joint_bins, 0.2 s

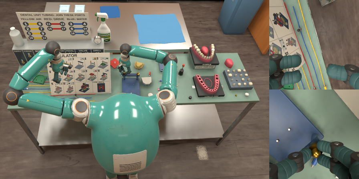R joints 92 44 -64 99 -92 96 -149, 462 -68 98, 1 0 -100, 73 68 0, 6, tips 0 -12 145, 12 12 146, -12 11 146. L joints 117 106 -64 124 -53 108 -153, 289 331 310, 0 0 -100, -91 41 0, 32, tips 0 25 129, 12 -24 130, -12 -24 130. Torso joints 462. Base. Camera -617 119 1387, 57 -15 -81, -17 -98 6

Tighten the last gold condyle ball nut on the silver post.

127 127 129 128 127 129 212 0 128 131 127 128 126 127 128 127 127 128 128 128 128 128 128 128 64 128 128 128 128 128 128 128 128 128 128 128 128 128
